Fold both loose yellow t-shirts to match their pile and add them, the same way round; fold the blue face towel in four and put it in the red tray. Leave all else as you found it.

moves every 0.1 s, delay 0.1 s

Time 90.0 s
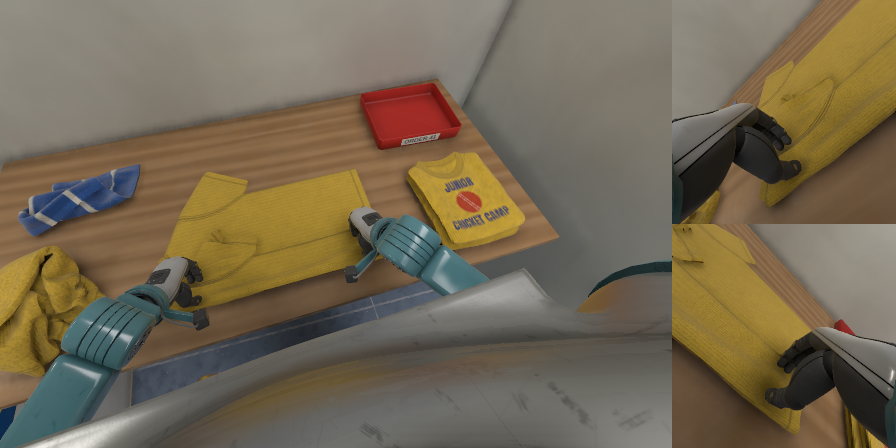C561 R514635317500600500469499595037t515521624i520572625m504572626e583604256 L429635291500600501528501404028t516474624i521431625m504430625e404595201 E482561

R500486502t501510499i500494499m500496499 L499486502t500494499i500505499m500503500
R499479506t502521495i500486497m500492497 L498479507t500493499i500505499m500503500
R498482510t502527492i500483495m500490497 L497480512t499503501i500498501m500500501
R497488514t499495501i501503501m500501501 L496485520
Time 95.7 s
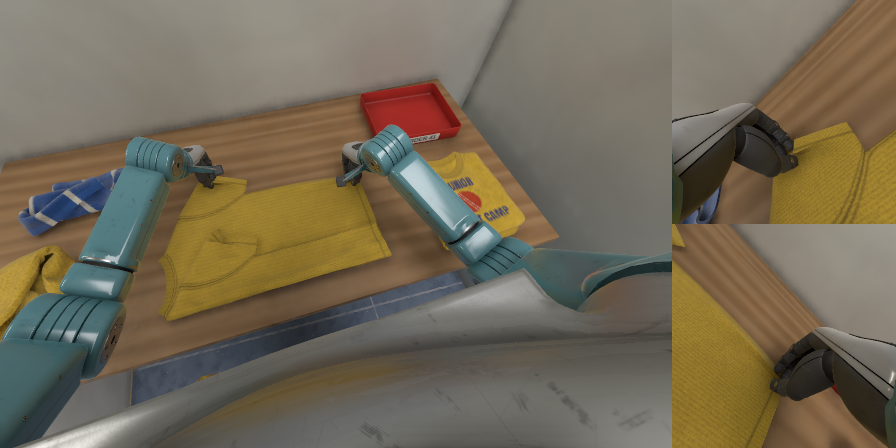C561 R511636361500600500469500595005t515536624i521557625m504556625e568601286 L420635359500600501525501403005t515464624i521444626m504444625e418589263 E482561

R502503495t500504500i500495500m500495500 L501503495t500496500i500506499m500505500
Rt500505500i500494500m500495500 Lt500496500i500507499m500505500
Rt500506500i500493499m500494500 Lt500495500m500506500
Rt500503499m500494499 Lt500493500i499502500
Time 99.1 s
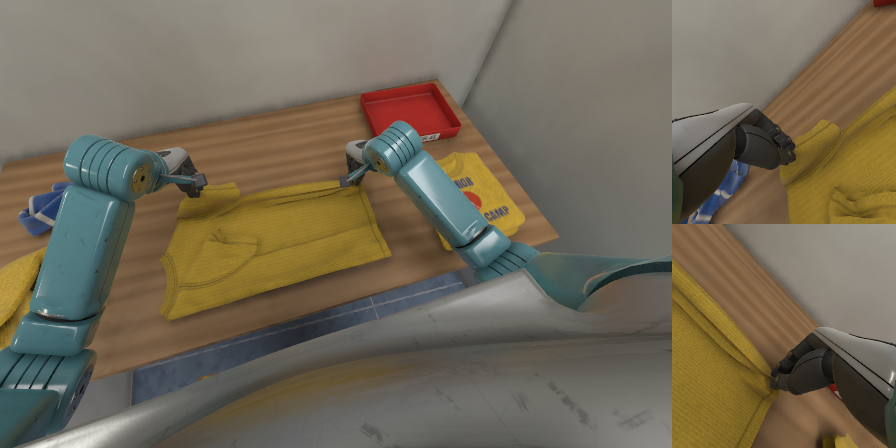C561 R512629356500600500469500595000t515538626i522550626m505548625e571602284 L428613334500600501526501403000t515457624i523447626m505458623e410595247 E482561

R502501495 L507504477
R502500495 L507504477
R502501495 L507505477499500499500
R501502495 L507507477
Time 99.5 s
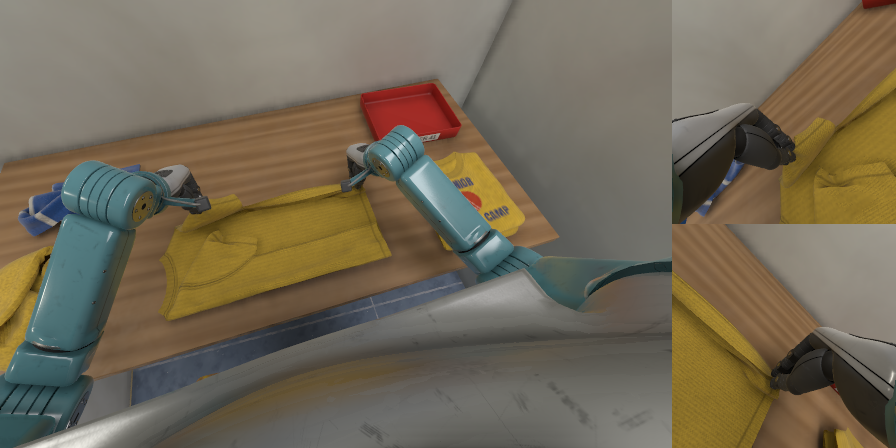C561 R513630354500600500469500595000t515538626i522550626m505548625e572602283 L431615324500600501526501403000t515457624i523447626m505458623e409597239 E482561

R501502495 L507509477
R501502495 L507512478
R502502496 L506514479
R501503496 L506516480
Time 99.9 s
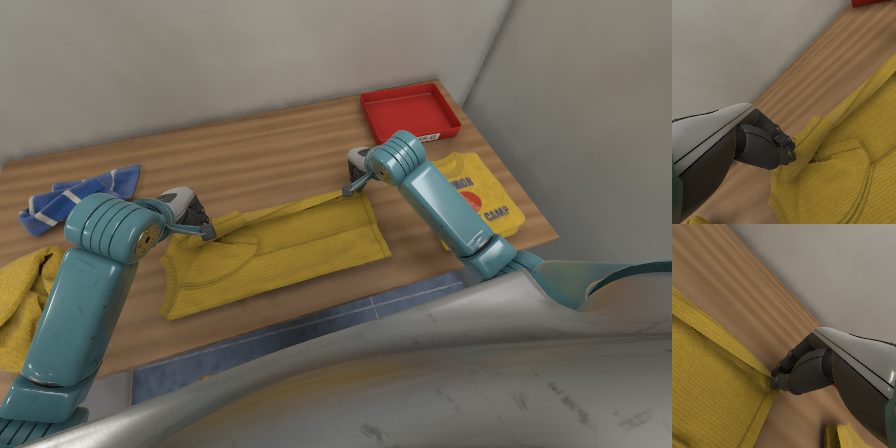C561 R514631352500600500469500595000t515538626i522550626m505548625e573603281 L434619315500600500526500403000t515457624i523447626m505458623e409600230 E482561

R501503496 L506517481
R501503496 L505517483
R501503496 L504517485
R500503497 L504516487
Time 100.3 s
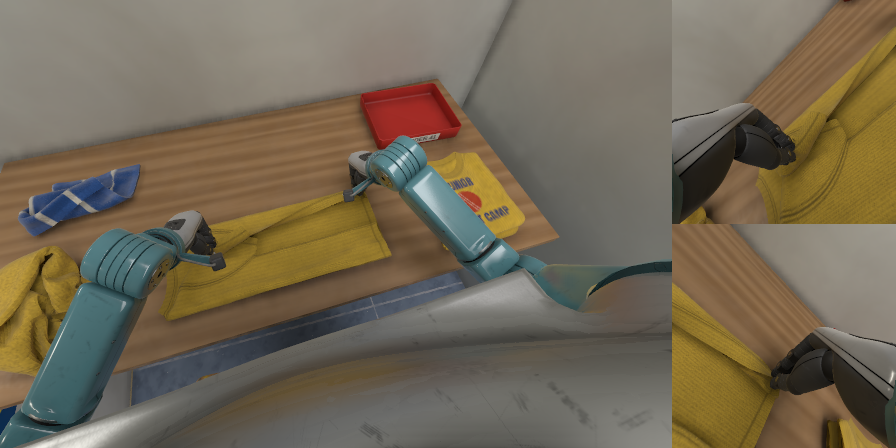C561 R514632350500600500469500595000t515538626i522550626m505548625e574603279 L436626307500600500526500403000t515457624i523447626m505458623e410601220 E482561

R500503498 L504514489e498499487
L502509493
hold
hold
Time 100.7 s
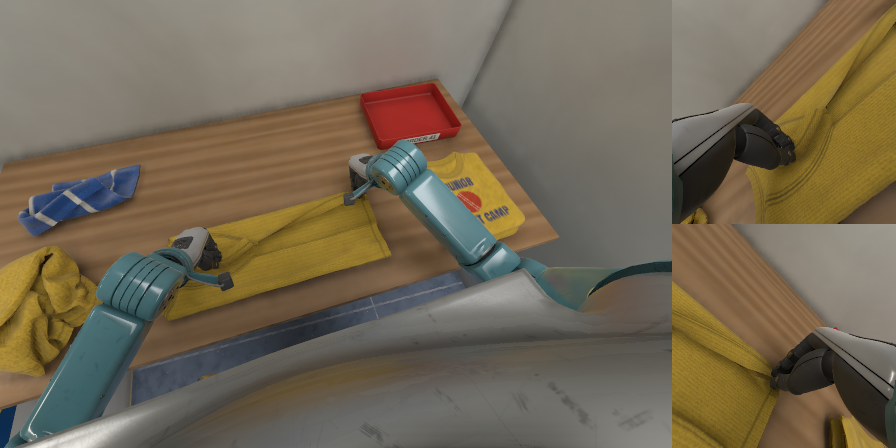C561 R514633350500600500469500595000t515538626i522550626m505548625e574603279 L437631303500600500526500403000t515457624i523447626m505458623e409601217 E482561

hold
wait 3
R501501497 L500501501
R502501494 L500502501
R503502493 L500502501
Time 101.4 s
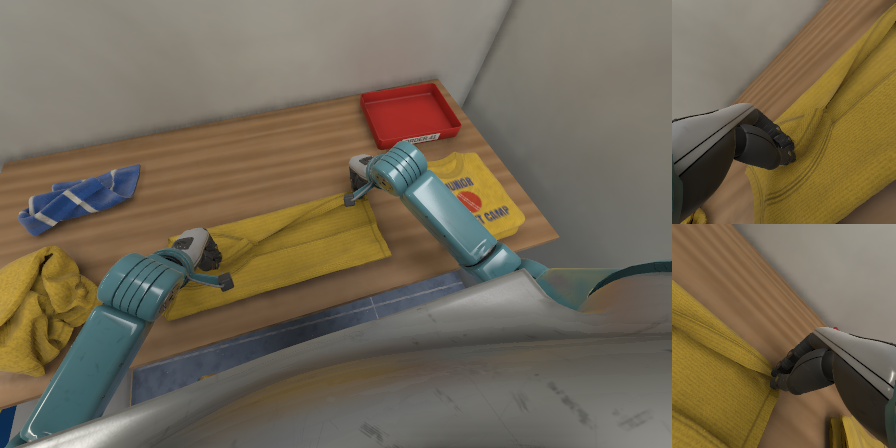C561 R515633348500600500469500595000t515538626i522550626m505548625e574603278 L437631303500600500526500403000t515457624i523447626m505458623e409601217 E482561

R502502494 L500502501
R501501497 L499502501
hold
hold
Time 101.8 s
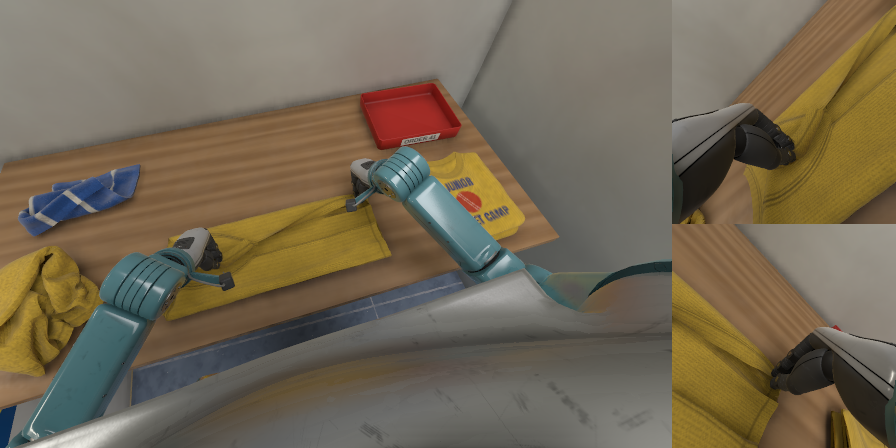C561 R515633347500600500469500595000t515538626i522550626m505548625e575604276 L437632304500600500526500403000t515457624i523447626m505458623e409601217 E482561

hold
R500500498t504537482i497478489m500490494 L501500498t505468483i496526487m500505496
R501500497t502519492i499497498m499503498 L501500497t502487493i498510495m499491501
R501500497t500493498i500513500m499516500 L501500497t501511499i499488500m499478503
R501500497t500482499i499520500m499521501 L501500497t501520501i499482500m499476504
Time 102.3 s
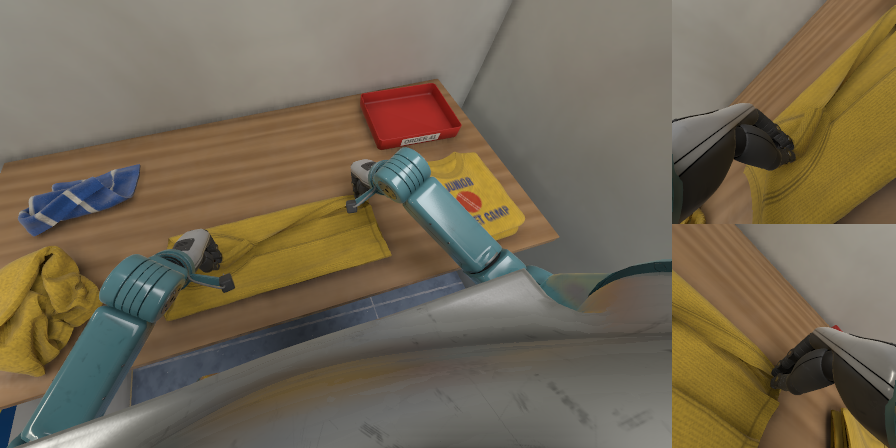C561 R515633346500600500469500595000t515541624i521554626m504554625e576604276 L437632303500600500526500403000t515457623i522445626m504451623e409601216 E482561

R501500497t500477500i499520499m500517500 L501500497t501525501i498480499m500482502
R501500497t500486501m500511500e505499500 L501500497t500516501i499488499m500488500
R501500497t500496500i500504500m500505500 L501500497t500506500i500496499
R501500497 L501500496
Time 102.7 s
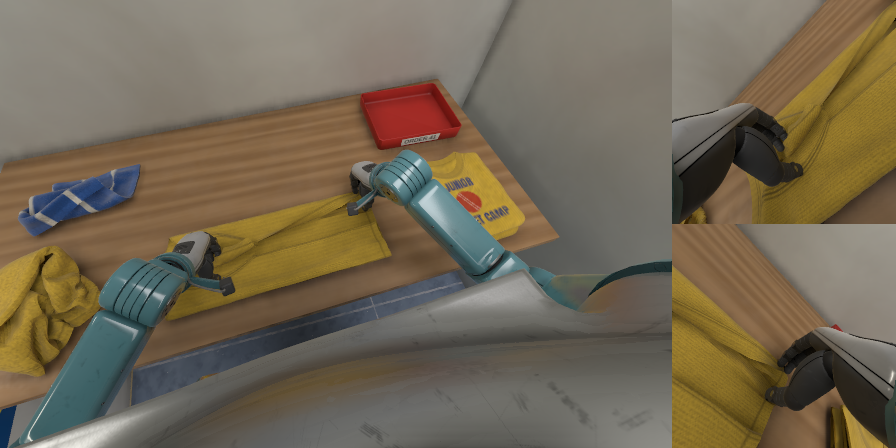C561 R516633345500600500469500595037t515520624i521573625m504572625e577603275 L438632301500600500526500403037t515480624i521427625m504430625e409601215 E482561

R501501496 L501500496t500499500i500501500
R501500496 L500500497m500499500
R501500497 L500500497
R501500497 L501500497
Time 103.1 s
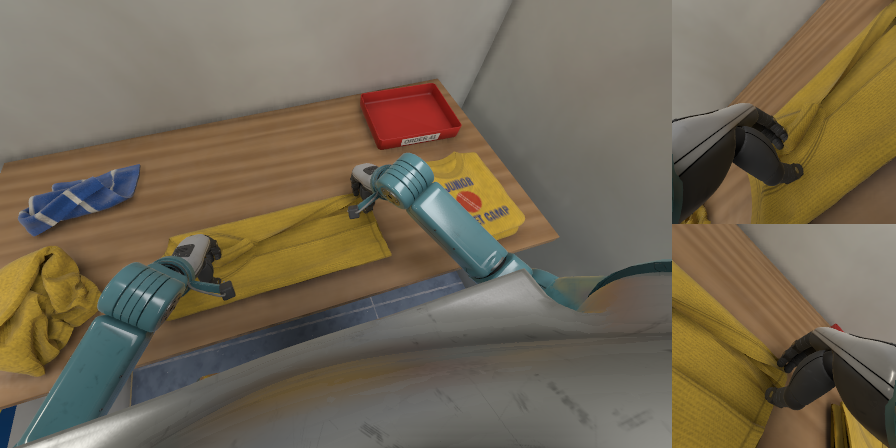C561 R516633343500600500469500595036t515521624i521572626m504573625e577604274 L438632300500600500526500403037t516479624i521427625m504428625e409600214 E482561

R501500497 L501500497
R501500497 L501500497
hold
hold
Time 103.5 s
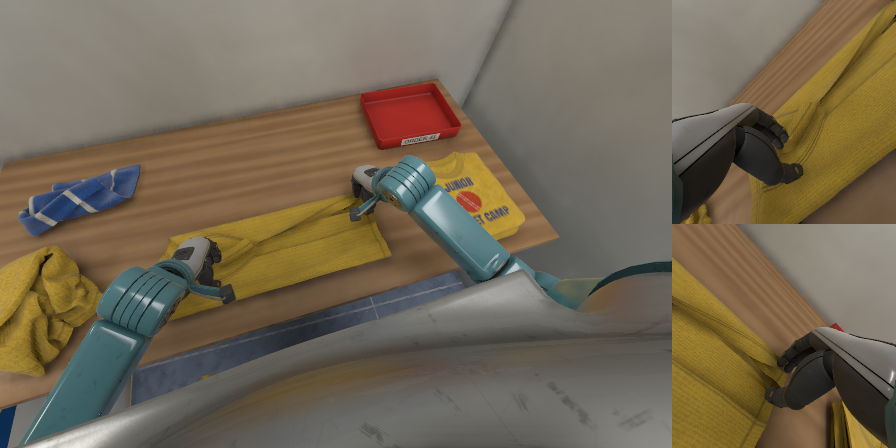C561 R517633342500600500469500595036t515521624i521572626m504573625e578604273 L438632299500600500526500403037t516479624i521427625m504428625e409600213 E482561

hold
R499491500 L501492501
R498483501499500500500 L501483504
R496482503496500499500 L500482509496500499500
R495485505491500497500 L499486513491500498500
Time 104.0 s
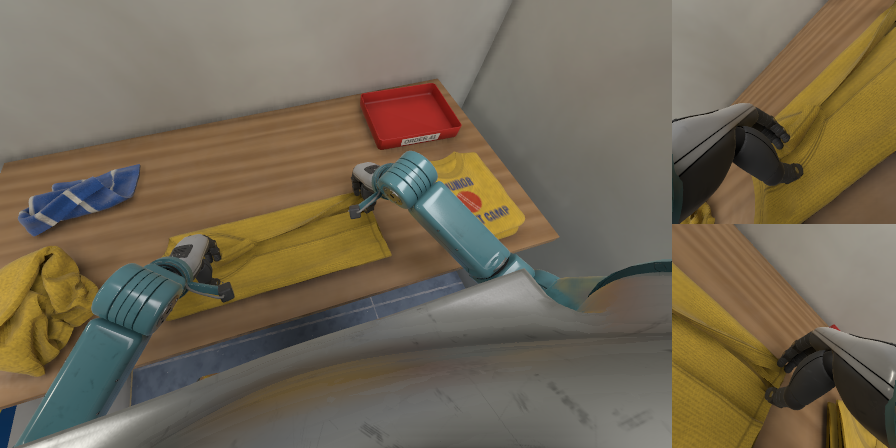C561 R516629342500600499469501595036t515521624i521572626m504573625e576603277 L438627300501600499526499403037t516479624i521428625m504428625e409601217 E482561

R493489509487500495500 L498490519486500497500
R491492512484500495500 L497493523484500496500
R490495513484500495500 L497495526485500496500
R491496512487500496500 L497497524487500496500
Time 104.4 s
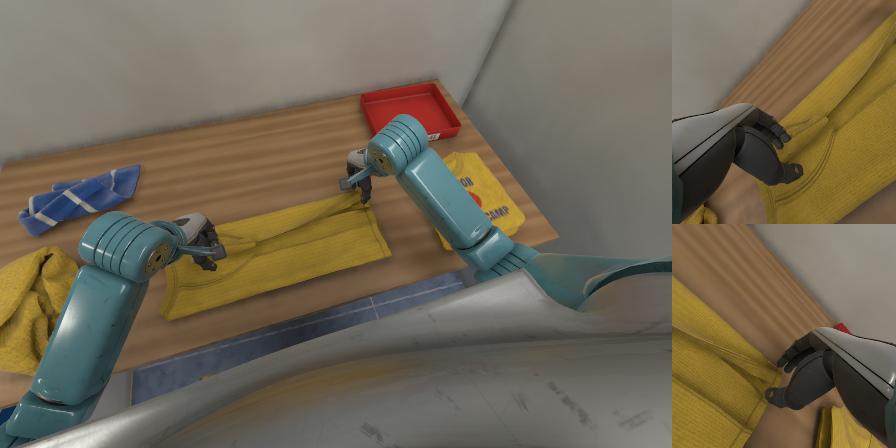C561 R513625345506598479470522593036t515521624i521572626m504573625e566600290 L438623307505598479525479406037t516479624i521428625m504428625e412600236 E482561

R495498507493500498500 L498499515492500498500
hold
R500500500
R500500500
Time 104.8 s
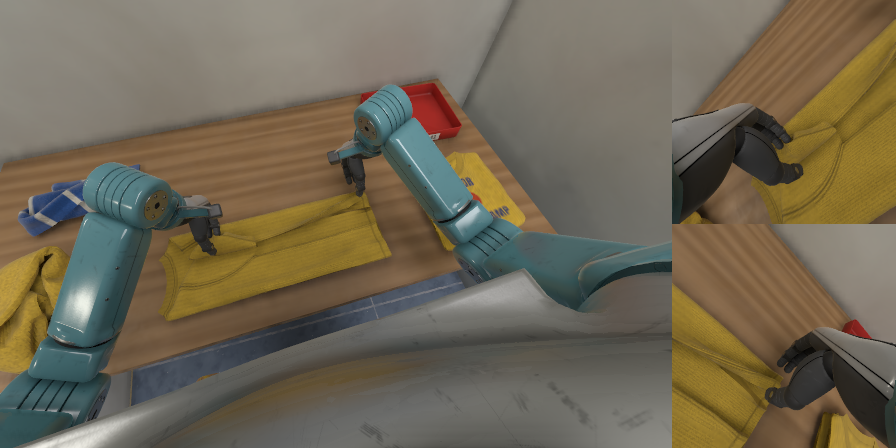C561 R511624348509595470471531591036t515521624i521572626m504573625e563598294 L437623312508595470525469408037t516479624i521428625m504428625e413598243 E482561

L500500500
R500504500 L500502498
R500509500 L501504495
R500513500 L502507492
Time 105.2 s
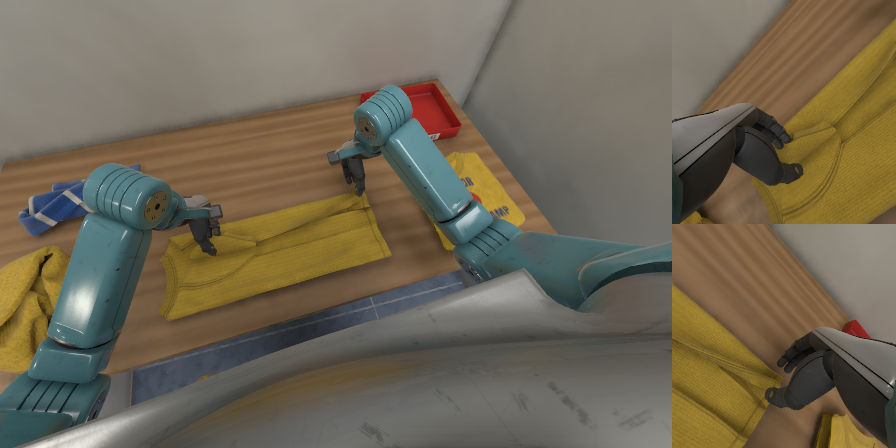C561 R511625348509595471471531591036t515521624i521572626m504573625e563599293 L437623311508595470525469408037t516479624i521428625m504428625e413599241 E482561

R500513501 L502508490
R500511500 L502507489
R501507499 L503507488
R502505495 L503506487
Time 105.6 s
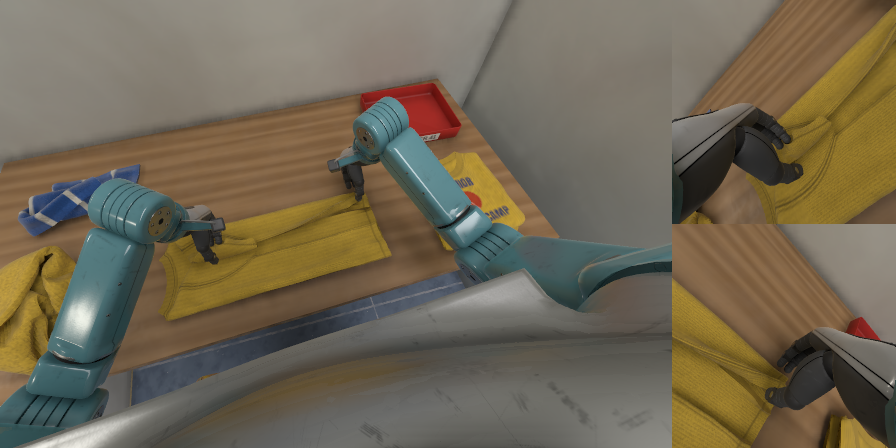C561 R511630348509595471471531591036t515521624i521572626m504573625e563599291 L438626307508595470525469408037t516479624i521428625m504428625e413600236 E482561

R503503490 L503506485
R504502486 L503505484
R505501484 L504504484
R506500484 L504503484
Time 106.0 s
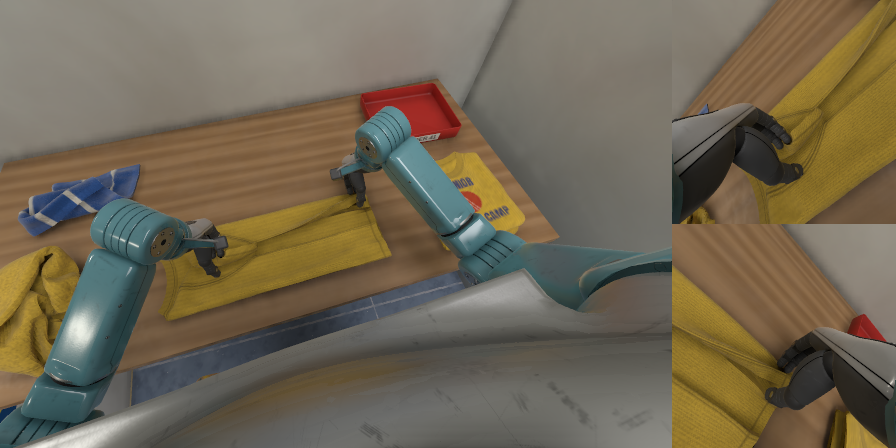C561 R512631344509595471471530591036t515521624i521572626m504573625e565601289 L439628302508595470525469408037t516479624i521428625m504428625e413601232 E482561

R505500485501500500500 L503502484501500500500
R504500486 L503501484502500500500
R504500486502500500500 L504501485
R504500487 L504501486501500501500
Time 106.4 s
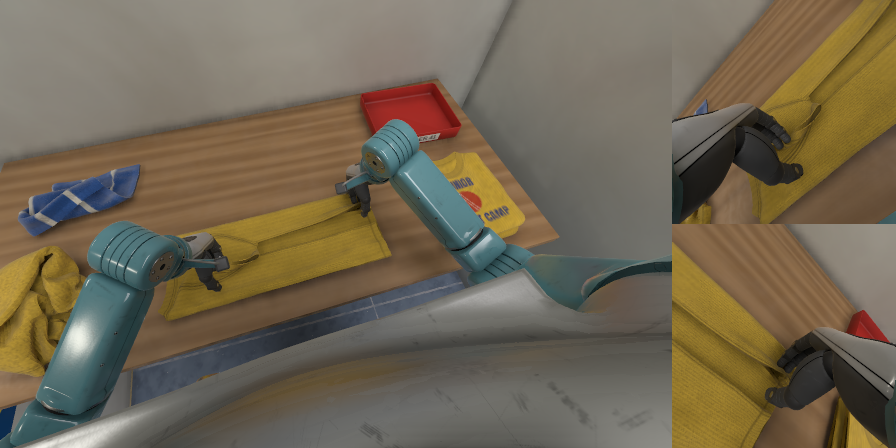C561 R515631338509596472471529591036t515521624i521572626m504573625e569602284 L441629295508596472525471408037t516479624i521428625m504428625e412602225 E482561

R504500489501500501500 L503501486502500501500
R504500490501500501500 L503500487
R503500490 L503500489501500500500
R502500493501500500500 L502500493
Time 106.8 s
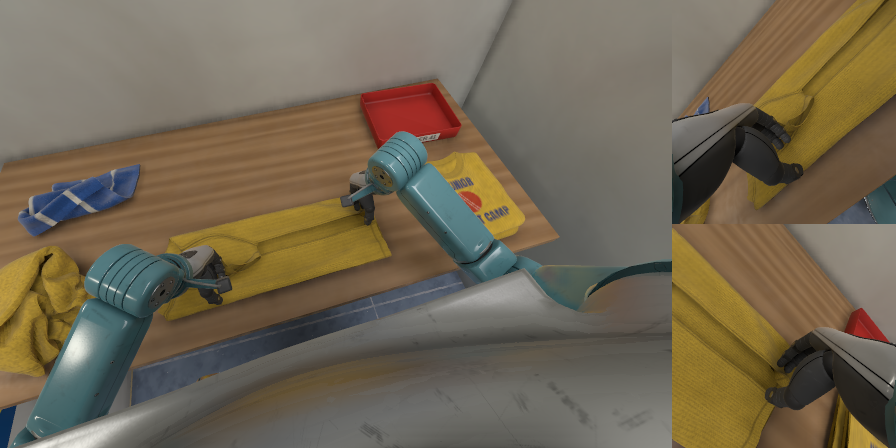C561 R516631332508596474471527592036t515521624i521572626m504573625e572604278 L442630289507596474525473407037t516479624i521428625m504428625e412602218 E482561

hold
L500500499
hold
hold
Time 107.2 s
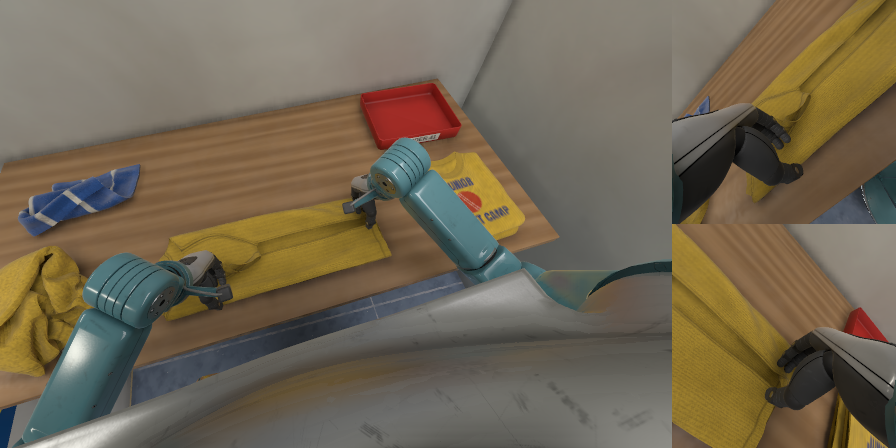C561 R517631331508597475471526592036t515521624i521572626m504573625e573604277 L443630287507596475525474407037t516479624i521428625m504428625e412602217 E482561

R501494499501497500500 L500494502502502500500
R502485498503493501500 L501484505504505501500
R503480498505490502500 L502478508505507501500
R504481498506488503500 L504479510505508501500
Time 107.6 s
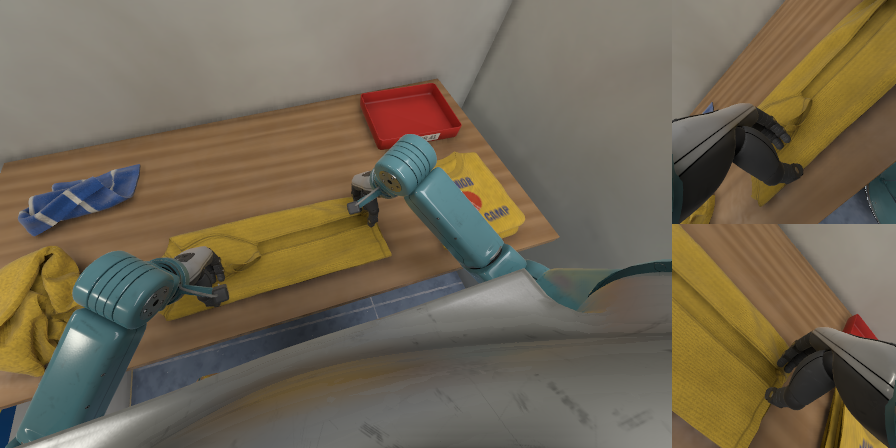C561 R517626331508598480462522590036t515521624i521572626m504573625e576603278 L443624289505598479519478404037t516479624i521428625m504428625e410601219 E482561

R504487497505487503500 L505484512505510501500
R504494495503486503500 L507490515504513500500
R504499494502484502500 L509494519504516499500
R505500494502483503500 L512495523504517499500
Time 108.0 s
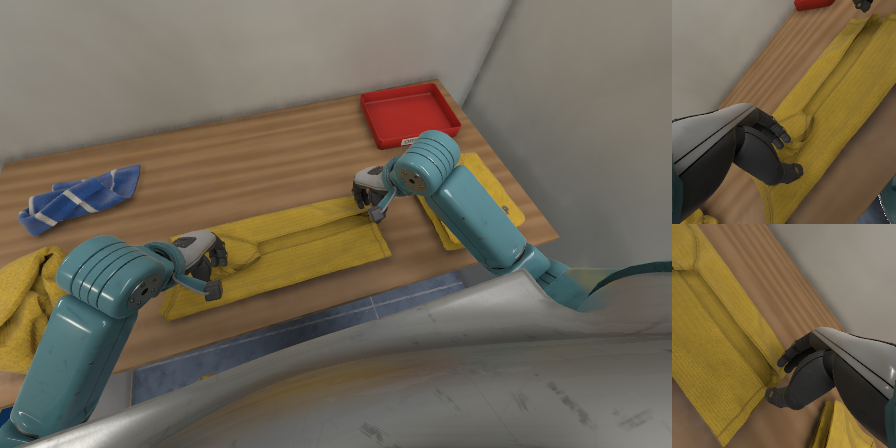C561 R519623329508599487446515583036t515521624i521572626m504573625e581601278 L445619295501599484505484401037t516479624i521428625m504428625e409600223 E482561

R505500493502483503500 L515495527504517499500
R506500491502482503500 L518496530504518498500
R506500490502481503500 L521497532504519498500
R506500490502481503500 L524497534504519499500
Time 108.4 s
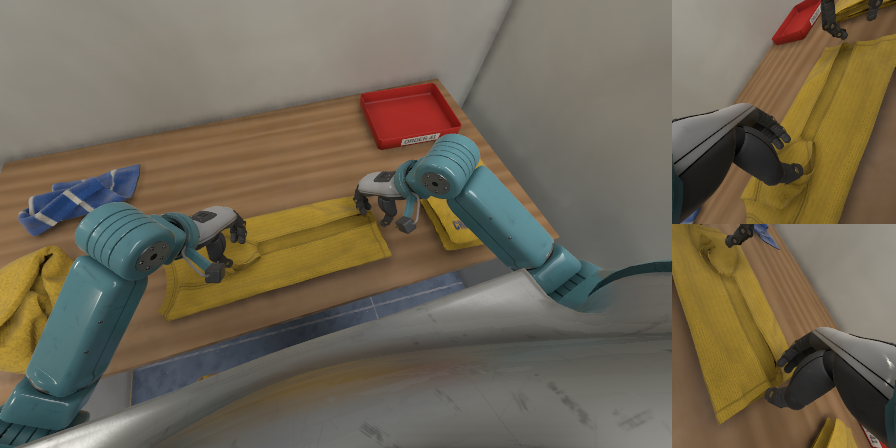C561 R522623326507600493423510563036t515521624i521572626m504573625e592597276 L453618308499600490475490404037t516479624i521428625m504428625e410598236 E482561

R506500490502481503500 L527497534504519499500
R505500490502481504500 L529498533504519498500
R505500490502481504500 L532499530504519498500
R505501490502481503500 L534499527504519498500
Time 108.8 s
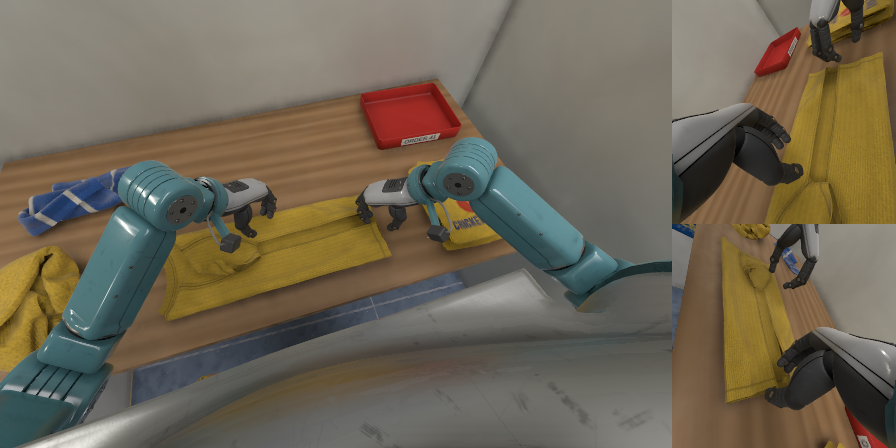C561 R524623322503600497408504540036t515521624i521572626m504573625e601592275 L466617323499600495449495414037t516479624i521428625m504428625e415595250 E482561

R504501491502482503500 L535499524504518499500
R503501492501482502500 L536500520503517499500
R502501493501483501500 L538503517502517499500
R500503494500484501500 L540507516501516499500
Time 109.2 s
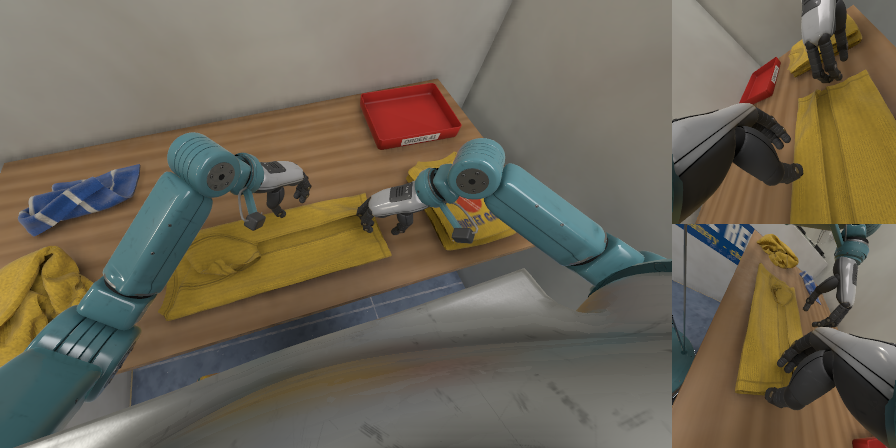C561 R525623318500600500401500514036t515521624i521572626m504573625e606588276 L481617332500600499428499431037t515479624i521428625m504428625e423592262 E482561

R499505494499485500500 L541510515501515499500
R499506495500486500500 L542512515501514500500
R498506495500486500500 L542514514500513500500e523481526
R497506495500487500500 L541515514500513500500e518473529
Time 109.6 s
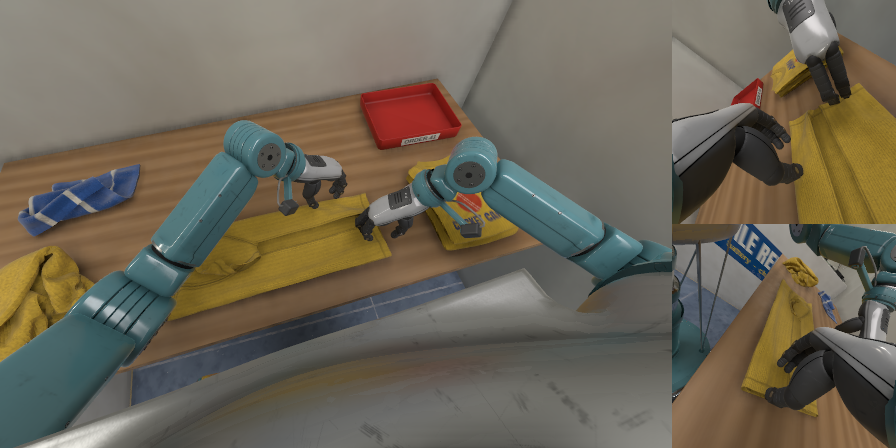C561 R524625316500600500400500493036t515521624i521572626m504573625e605587280 L499622338500600499415499447037t515479624i521428625m504428625e435586272 E482561

R497506495500489500500 L536514513500511499500e520472526
R497506496500490500500 L534513512501510499500e526474521
R498504497500492500500 L524509508501507499500e522482515
R499502499 L510504504
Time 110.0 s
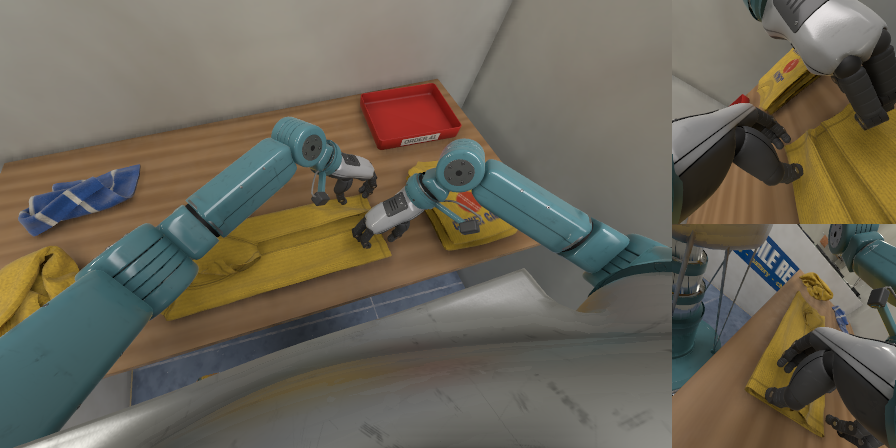C561 R523628314500600500402500478036t515521624i521572626m504573625e603587282 L513627343500600500408500461037t515479624i521428625m504428625e444575281 E482561

L501501501
L500500500500500500500
hold
hold
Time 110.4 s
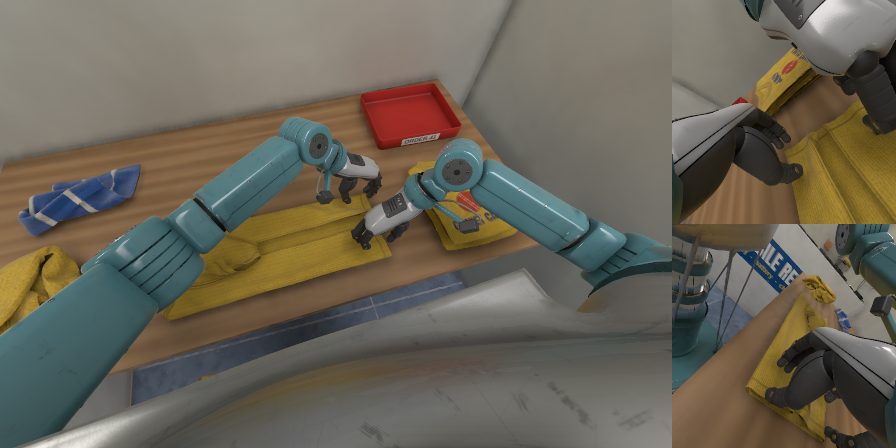C561 R523628314500600500403500478036t515521624i521572626m504573625e603587282 L514628343500600500408500461037t515479624i521428625m504428625e445575281 E482561

L499500500
R498503499 L498503499
R496506499 L498506498e496500500
R495509499 L498509498e495499501
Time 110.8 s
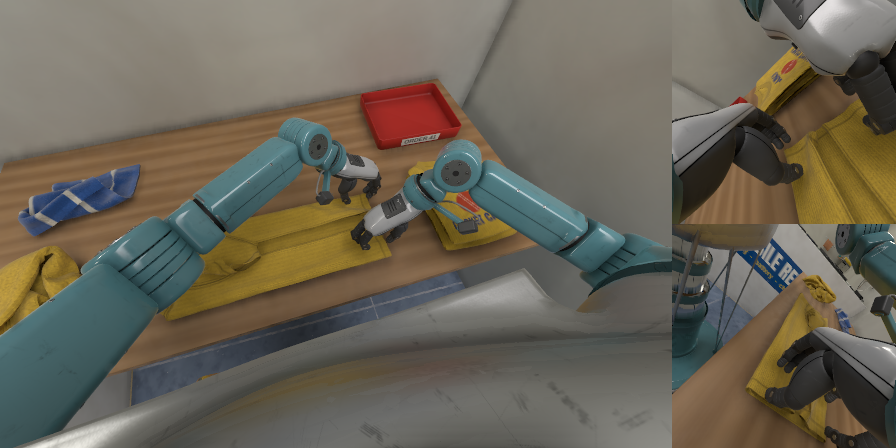C561 R522629314500600500403500478036t515521624i521572626m504573625e603588282 L513629343500600500408500461037t515479624i521428625m504428625e444575281 E482561

R496510500 L497510498e497499501
R498511500 L498511499e499500500
R499511500 L500511499e501500500
R500510500 L500510500e502500501
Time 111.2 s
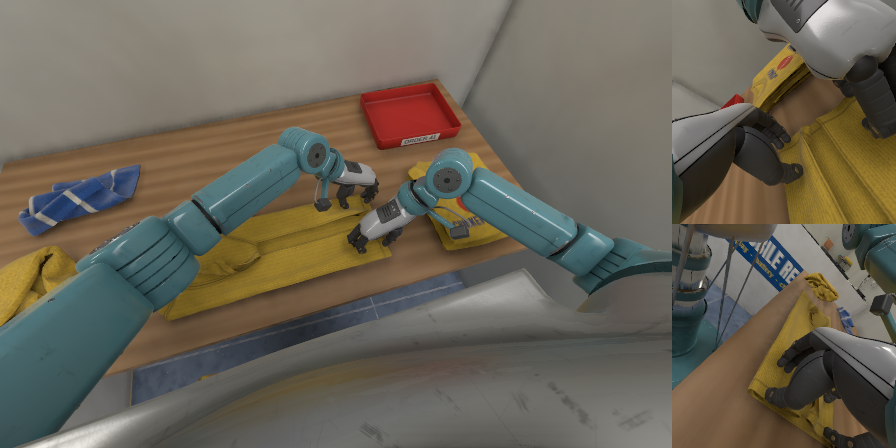C561 R521634314500600500403500478036t515521624i521572626m504573625e601590281 L512633342500600500408500461037t515479624i521428625m504428625e444575281 E482561

R500508500 L500509500e502499501
R500505500
hold
hold
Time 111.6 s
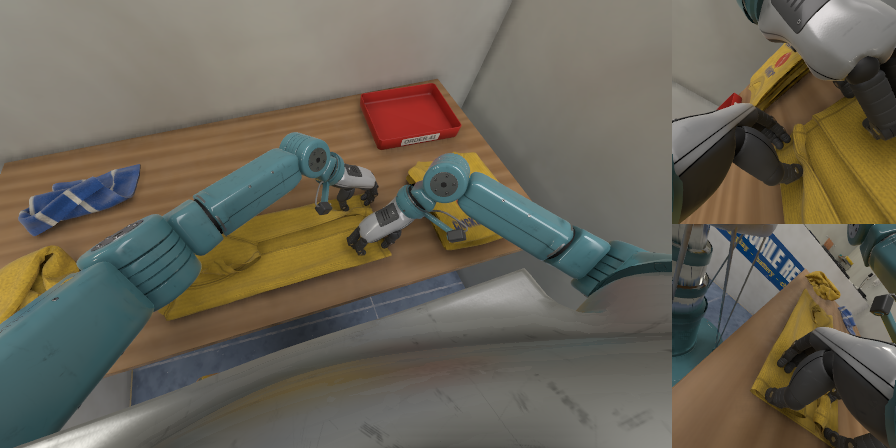C561 R521635314500600500403500478036t515521624i521572626m504572625e601590280 L513635342500600500408500461037t515479624i521428625m504428625e444574282 E482561

R499503500t500503500i500497500m500497500 L498503500t500497500i500502500m500502500
R498503500t500505500i500494500m500495500 L497503499t500495500i500504500m500504500e496499501
R497502500 L496503499t500495500m500504500e494497502
R497503499t500505500i500494500m500495500 L496503499t500495500i500504500m500504500e494497502
R498503499t500504500i500494500m500495500 L496503498t500495500i500504500m500504500e494498501
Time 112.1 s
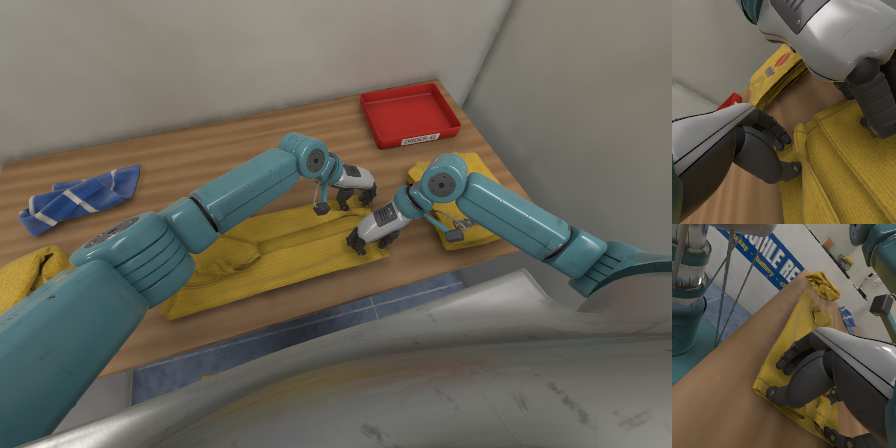C561 R520635314500600501403500478028t515524624i521567626m504568625e600590281 L512635342500600500408500461030t515476624i521431625m504431625e443574282 E482561

R498502499t500505500i500494500m500496500 L496503498t500495500i500504500m500504500e494498501
R497503500t500505500i500493500m500495500 L496503499t500495500i500504500m500504500e495498501
R497503500t500505500i500493499m500495500 L495503499t500495500i500505500m500504500e495498501
R498503499t500505500i500493499m500496500 L495503498t500495500i500505500m500504500e495499500
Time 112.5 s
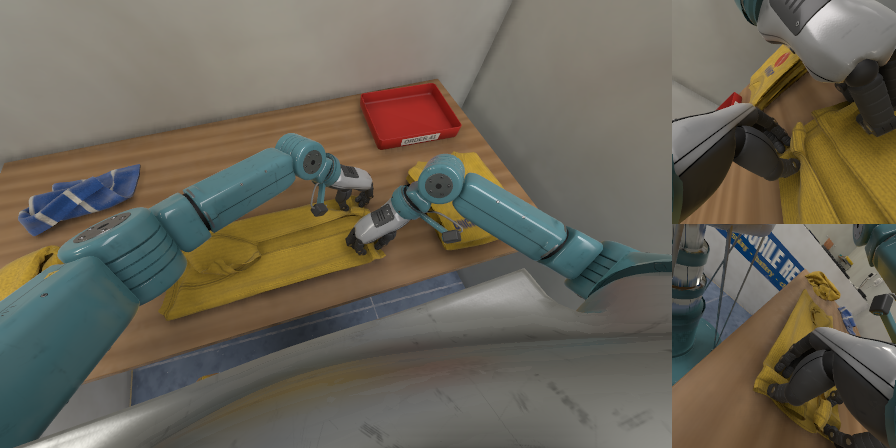C561 R518635313500600500403500478017t515528625i521560626m504561625e599591281 L510635341500600500408500461019t515470625i521435625m504437625e440572283 E482561

R498503499t500506500i500493500m500496501 L496503498t500495500i500505500m500505500e496500500
R497503499t500506500m500496501 L496503499t500495500i500505500m500505500
R497503499t501507499i500493499m500495500 L496504499t500495500i500505500m500505500
R497503499t501503499i500492498m500494499 L496504499t500495500i500506500m500505500
